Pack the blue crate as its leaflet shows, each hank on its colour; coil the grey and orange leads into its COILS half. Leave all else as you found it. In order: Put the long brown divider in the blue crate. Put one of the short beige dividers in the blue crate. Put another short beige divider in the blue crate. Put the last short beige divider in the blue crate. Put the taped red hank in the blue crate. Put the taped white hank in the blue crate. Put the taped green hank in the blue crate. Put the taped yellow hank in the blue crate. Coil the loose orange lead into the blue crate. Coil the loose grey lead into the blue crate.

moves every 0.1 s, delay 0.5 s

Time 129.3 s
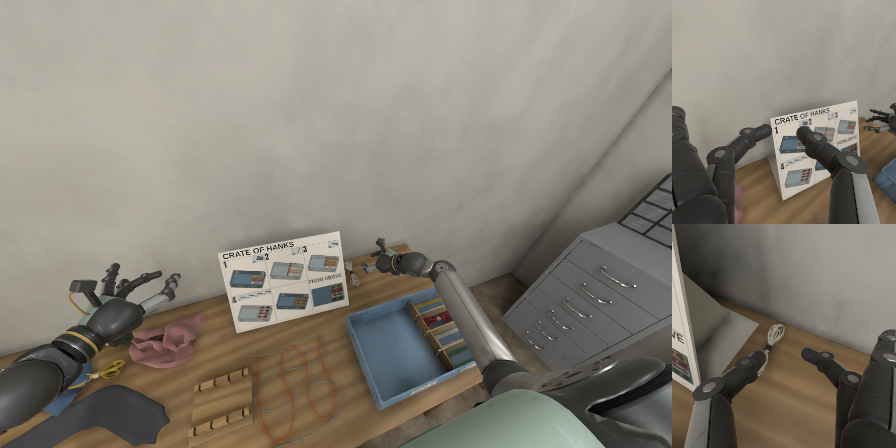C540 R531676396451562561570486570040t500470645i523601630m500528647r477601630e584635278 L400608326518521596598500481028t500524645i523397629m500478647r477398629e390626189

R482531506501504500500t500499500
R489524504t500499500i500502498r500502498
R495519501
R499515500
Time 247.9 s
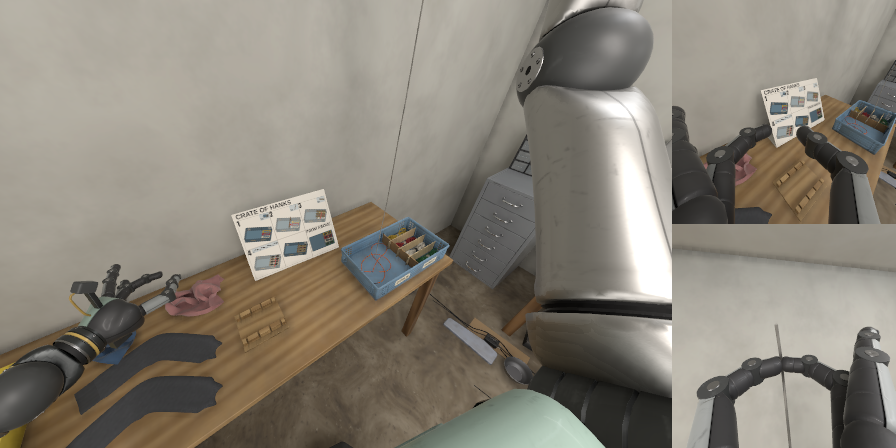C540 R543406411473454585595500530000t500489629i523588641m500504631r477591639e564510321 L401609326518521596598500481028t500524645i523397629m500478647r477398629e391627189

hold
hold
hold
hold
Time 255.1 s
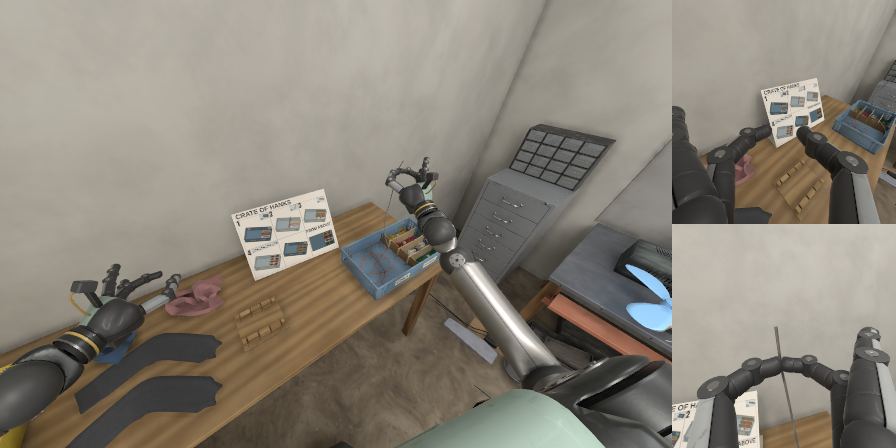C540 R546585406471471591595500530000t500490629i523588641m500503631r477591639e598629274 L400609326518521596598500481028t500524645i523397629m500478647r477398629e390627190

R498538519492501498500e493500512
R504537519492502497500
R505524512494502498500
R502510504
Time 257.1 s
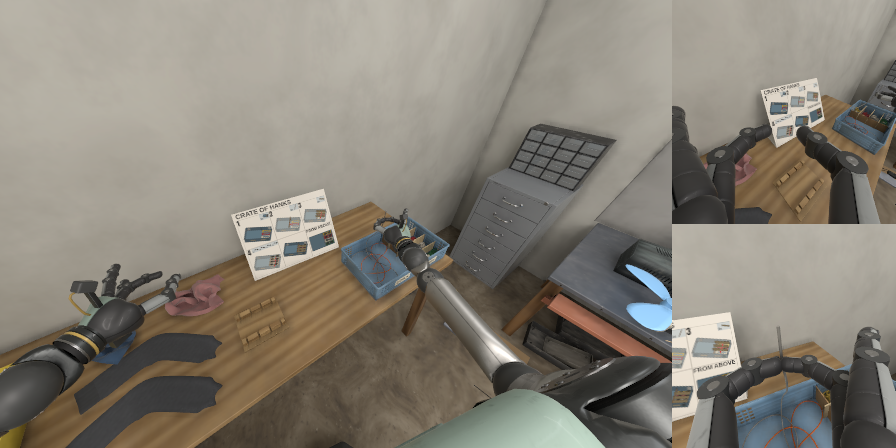C540 R547644419478510597597500522000t500490629i523588641m500503631r477591639e589633276 L401609326518521596598500481028t500524645i523397629m500478647r477398629e390627189

R480540483476505493500e486504512
R475540491474506492500e475505524
R475539500475506491500e466503534
R487536520478504491500
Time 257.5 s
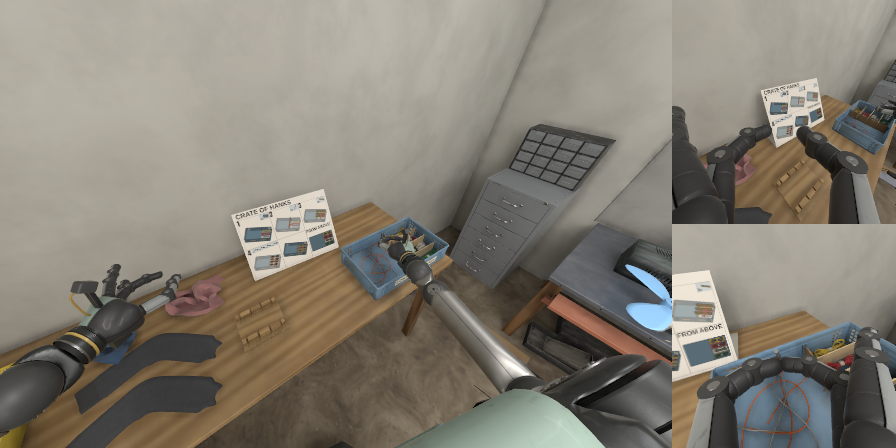C540 R551662410483529594598500518000t500490629i523588641m500503630r477591639e590634270 L400609326518521596598500481028t500524645i523397629m500478647r477398629e390627189

R500534538482503492500
R502530539486502494500
R497528528489501495500
R495526521491501495500
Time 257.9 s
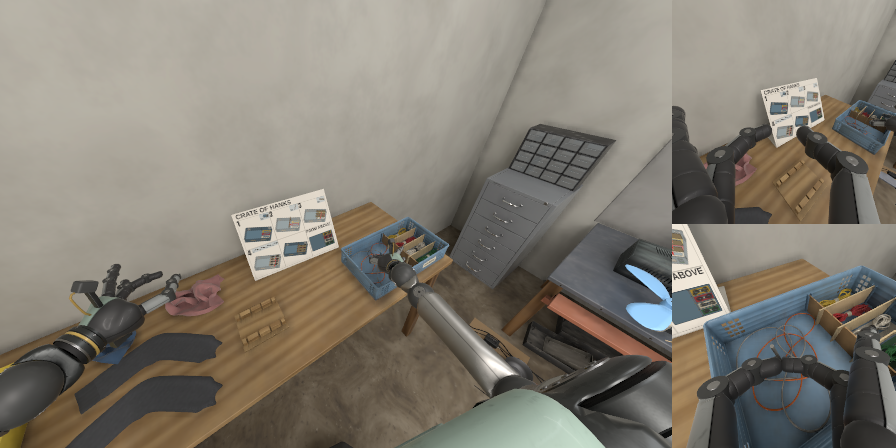C540 R543680403493559581599496511000t500490629i523588641m500503630r477591639e584636274 L400609326518521596598500481028t500524645i523397629m500478647r477398629e390627190

R496516513495501497500
hold
R501500499
R502499498500500500500
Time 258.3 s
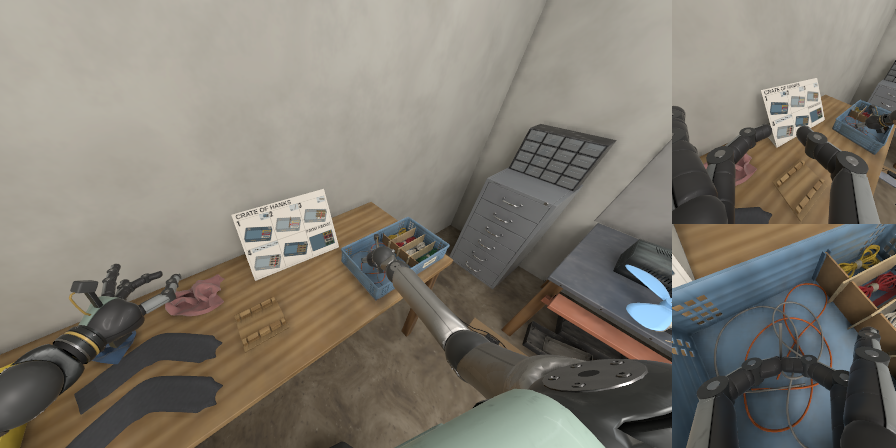C540 R541696415505579561599487509000t500490629i523588641m500503630r477591639e568631295 L401609326518521596598500481028t500524645i523397629m500478647r477398629e390627189

hold
hold
Ri500504497m500496497
Rt500500499i500508494m500502499r500504497
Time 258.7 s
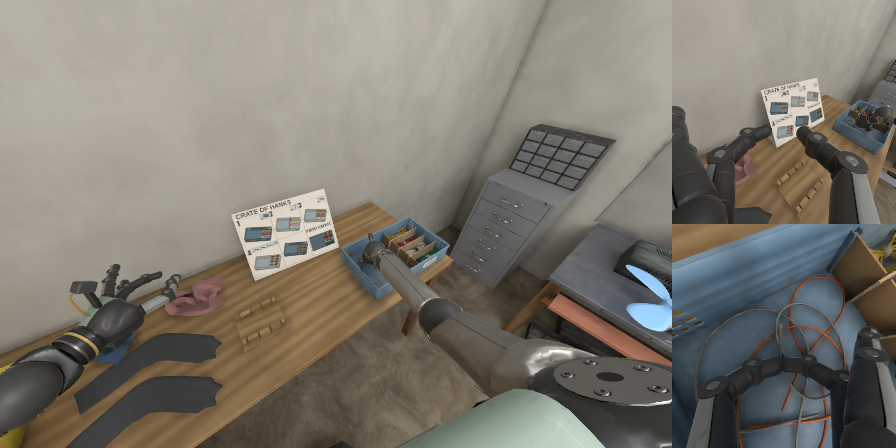C540 R539704421509583554598483509000t500490629i523588641m500503630r477591639e557624307 L401609326518521596598500481028t500524645i523397629m500478647r477398629e391627189

Rt500495500m500509500r500508494
Rt500492500i500514489m500513501
Ri500511491r500505496
Ri500510492r500504497
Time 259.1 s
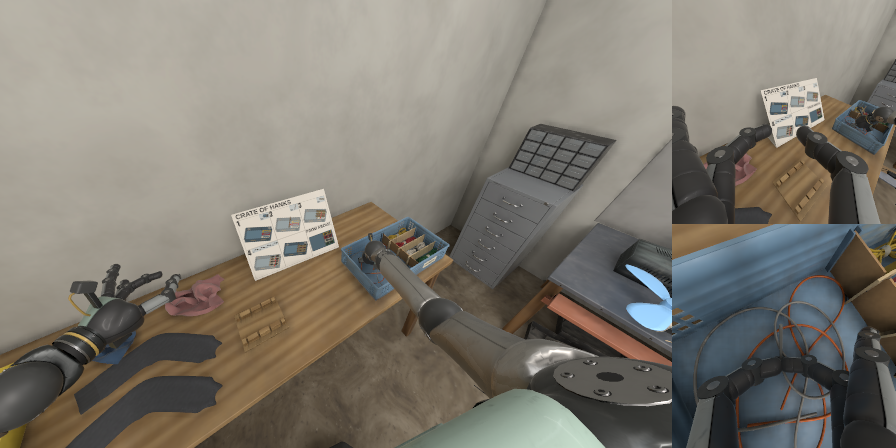C540 R539704421509583554598483509000t500490629i523588641m500503630r477591639e557624307 L401609326518521596598500481028t500524645i523397629m500478647r477398629e390627189

Ri500507494r500504496
Ri500504496r500504496
R500494499i500502498
R500484499t500500501i500501499
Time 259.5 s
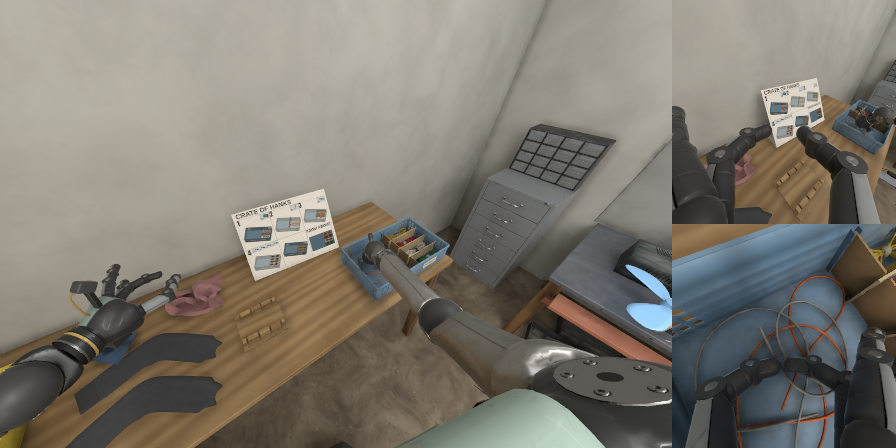C540 R539704421509583554598483509005t500487629i523593638m500510630r477596635e557624307 L401609326518521596598500481028t500524645i523397629m500478647r477398629e390627189

R500474499
R500466499e511501498
R500461498
R500452498
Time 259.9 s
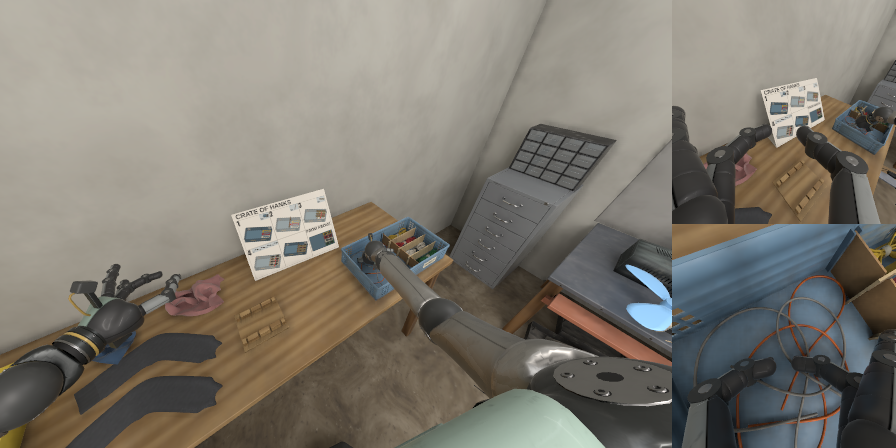C540 R539704421510583554598483509015t500483628i523602630m500515630r477600631e557624307 L401609326518521596598500481028t500524645i523397629m500478647r477398629e390627189

R496446493501500501500
R492445483504499503500
R487448472507498505500e510516474
R483451464510497506500e510519468
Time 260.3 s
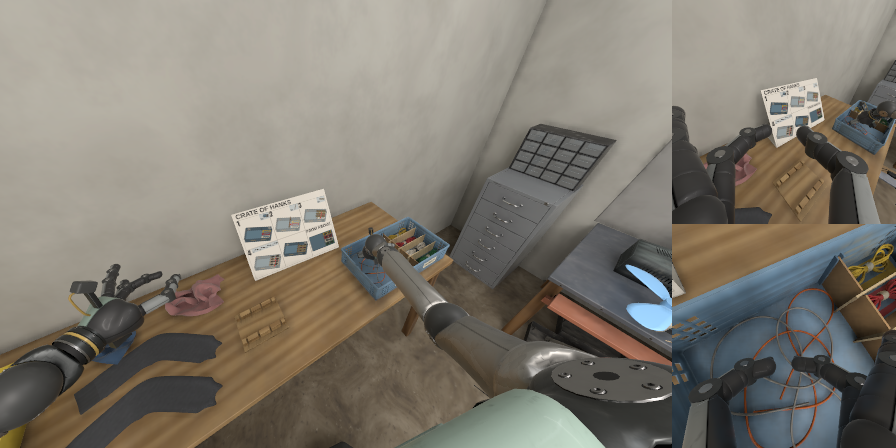C540 R539694421509583554598483509015t500482629i523603629m500516630r477602629e561625305 L401609326518521596598500481028t500524645i523397629m500478647r477398629e390627189

R480452459511497507500e508519465
R479453458511497508500e506516466
R478453458511497508500e507513469
R479453458511497508500e509509472
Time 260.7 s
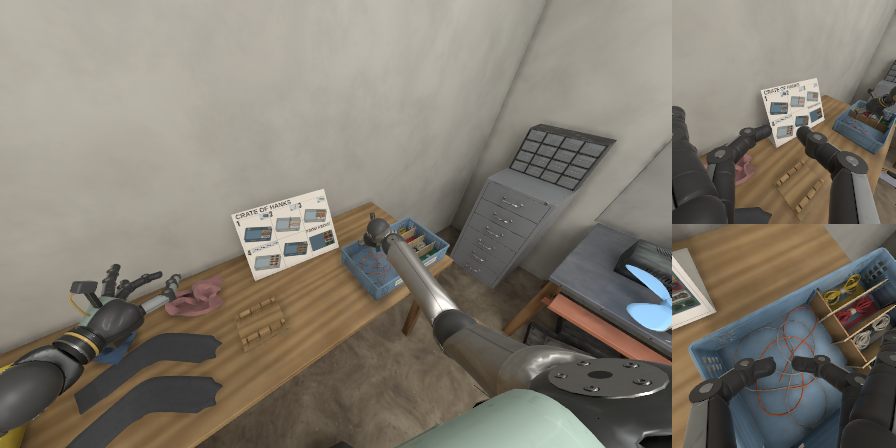C540 R537672418508582557598484509015t500482629i523603629m500516630r477602629e565629300 L401609326518521596598500481028t500524645i523397629m500478647r477398629e390627189

R482461465510497507500e510505480
R490478480e506502490
Re500501498
hold
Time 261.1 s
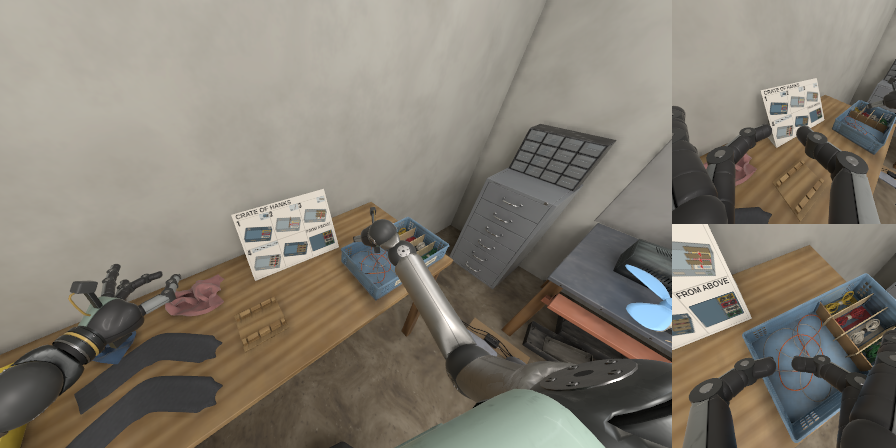C540 R529650402497572569599492512015t500482629i523603629m500516630r477602629e569636286 L401609326518521596598500481028t500524645i523397629m500478647r477398629e390627189

hold
R500499499
hold
R500498499
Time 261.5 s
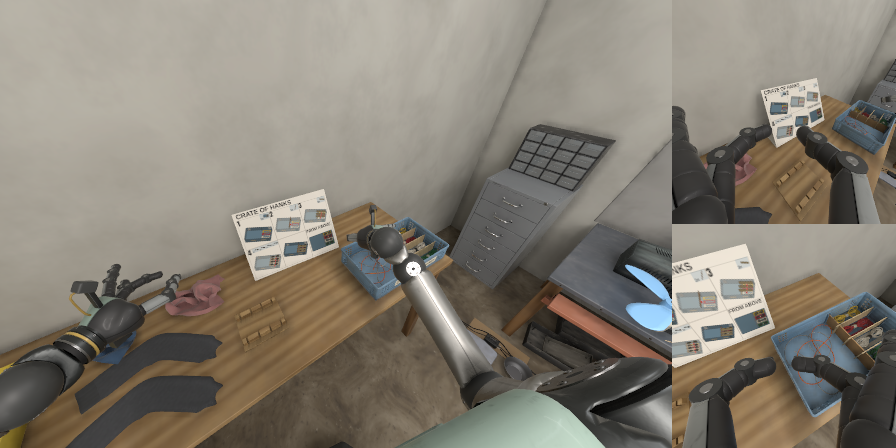C540 R522634389489562578599499514015t500482629i523603629m500516630r477602629e573639277 L401609326518521596598500481028t500524645i523397629m500478647r477398629e390627190

R499499500
hold
hold
R501499499
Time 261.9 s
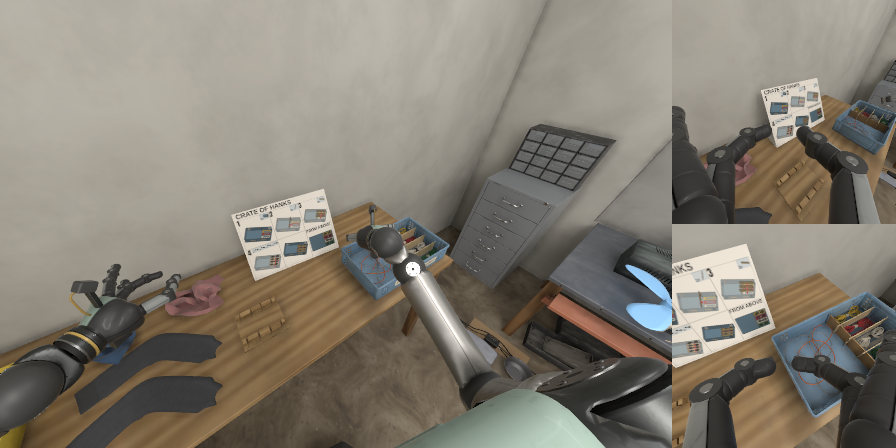C540 R521635389489562578599500515015t500482629i523603629m500516630r477602629e573639276 L401609326518521596598500481028t500524645i523397629m500478647r477398629e390627189

hold
hold
hold
hold
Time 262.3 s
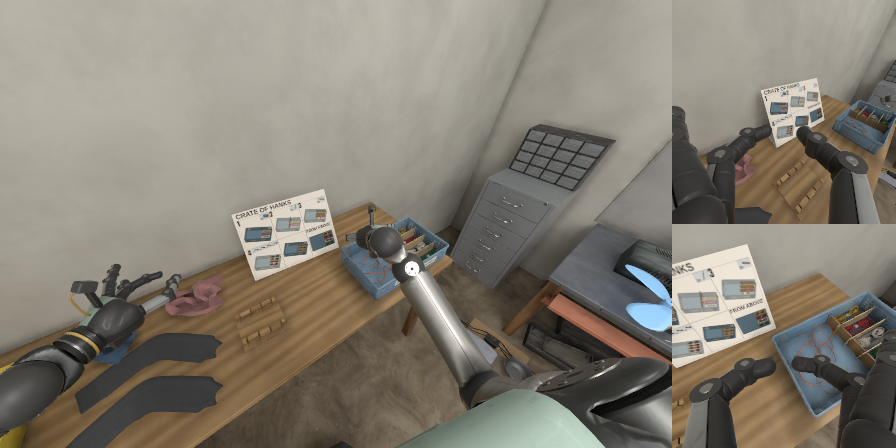C540 R521635389489562578599500515015t500482629i523603629m500516630r477602629e573639277 L401609326518521596598500481028t500524645i523397629m500478647r477398629e390627189

hold
hold
hold
hold
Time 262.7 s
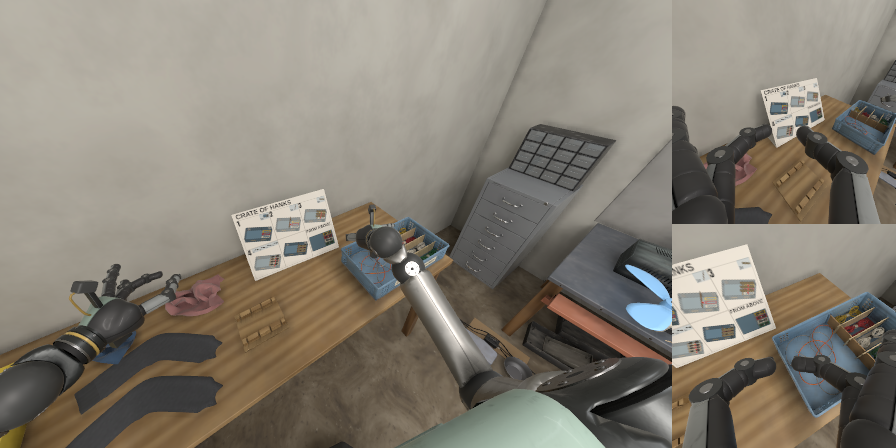C540 R521635389489562578599500515015t500482629i523603629m500516630r477602629e572639277 L401609326518521596598500481028t500524645i523397629m500478647r477398629e390627189

hold
hold
hold
hold
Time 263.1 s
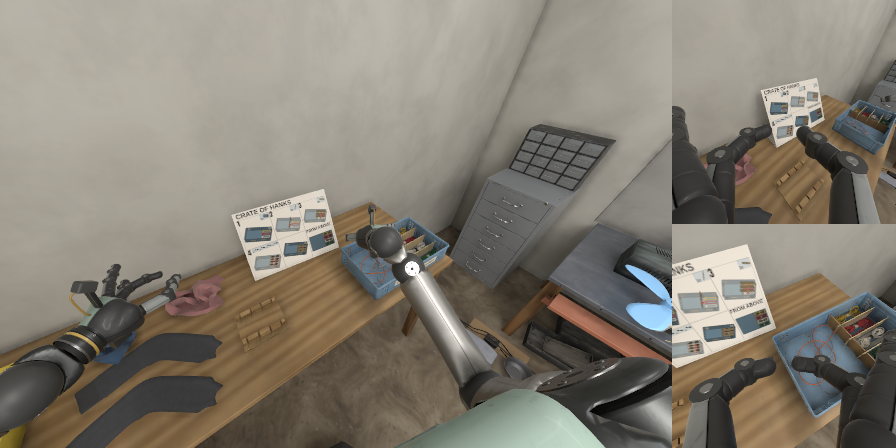C540 R521635389489562578599500515015t500482629i523603629m500516630r477602629e572639277 L401609326518521596598500481028t500524645i523397629m500478647r477398629e390627189

done
